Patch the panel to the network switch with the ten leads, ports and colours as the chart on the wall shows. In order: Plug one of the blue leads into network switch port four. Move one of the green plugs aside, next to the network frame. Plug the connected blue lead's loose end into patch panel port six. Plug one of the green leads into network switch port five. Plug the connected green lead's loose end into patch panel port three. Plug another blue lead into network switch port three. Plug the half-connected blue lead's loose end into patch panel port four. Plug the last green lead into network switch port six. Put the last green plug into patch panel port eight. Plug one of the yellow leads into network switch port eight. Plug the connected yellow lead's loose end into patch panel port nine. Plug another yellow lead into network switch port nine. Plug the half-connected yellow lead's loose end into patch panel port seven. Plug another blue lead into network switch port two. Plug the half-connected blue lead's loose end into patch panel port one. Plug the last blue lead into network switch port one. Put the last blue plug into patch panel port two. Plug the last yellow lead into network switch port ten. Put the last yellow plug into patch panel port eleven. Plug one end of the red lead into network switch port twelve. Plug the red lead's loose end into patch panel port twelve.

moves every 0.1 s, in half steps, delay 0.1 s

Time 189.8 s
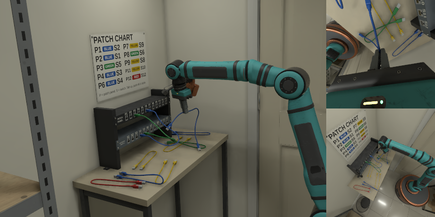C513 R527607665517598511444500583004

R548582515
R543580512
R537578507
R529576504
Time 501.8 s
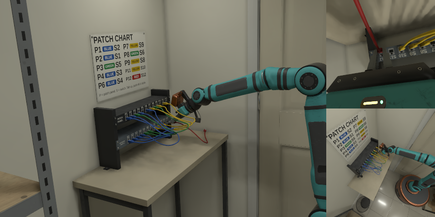C513 R507621685434563540448500414013

hold
R497496500
R494496502
R491496505503500500500
R490498506
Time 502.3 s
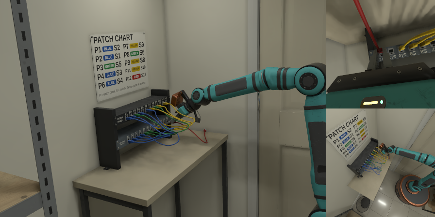C513 R506621686434563540448500414013

R488498508
R488498508
R488498508
R488498508
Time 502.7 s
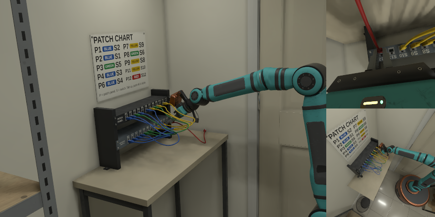C513 R504621687434563541448501414013

R490496506
R503498497
hold
hold
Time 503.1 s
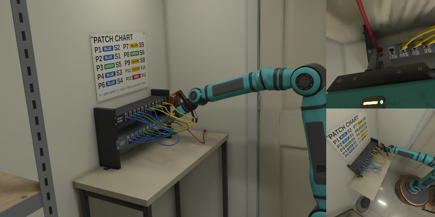C513 R504621688434563541448501414013

hold
hold
hold
hold
R502496499500502500500
